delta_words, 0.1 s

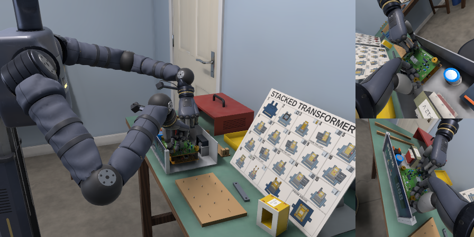R -25 506 996, 0 100 -1, 43 1 90, 8, tips 13 35 124, 24 58 124, 6 58 124, -10 41 57, -21 40 52. L 17 506 1129, 0 100 1, -8 -1 100, 8, tips 17 -35 124, 23 -58 124, 6 -59 124, -9 -41 57, -21 -40 52. Base. Camera 1397, -1 37 93, 100 2 0

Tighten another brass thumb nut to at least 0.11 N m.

R left 1 up 1 away 2 cw 13 close 8t505520493i498492497m500493497r499501499l500501499 L right 1 up 2 near 1 cw 13 close 8t499483493i499508497m500506498r500500500l500499499 B500500500
